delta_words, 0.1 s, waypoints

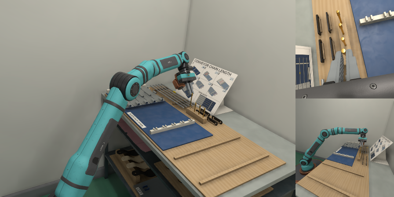R 308 554 1385, 31 78 -54, -86 -1 -50, 7. Camera 705, 3 40 91, 100 -7 0

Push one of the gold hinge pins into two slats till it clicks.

R left 72 up 12 near 1 tipaway 16 tipleft 9 close 7
